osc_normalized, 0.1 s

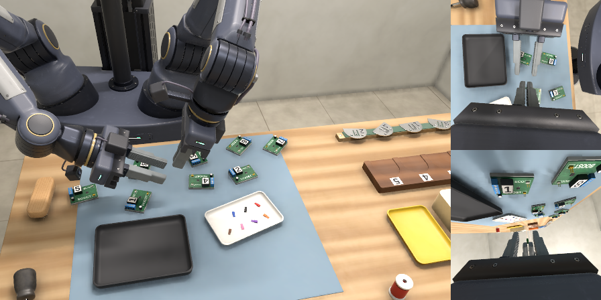R 463 174 86, -8 89 -44, -100 -5 7, 29. L 461 214 114, -4 -38 -93, -100 -4 6, 3. Camera 1014 278 636, -75 3 -67, 1 100 4

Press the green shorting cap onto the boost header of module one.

[0.004, -0.122, -0.025, -0.192, -0.008, -0.064, -0.25, -0.005, -0.082, -0.041, -0.014, -0.017, -0.081, 0.99]
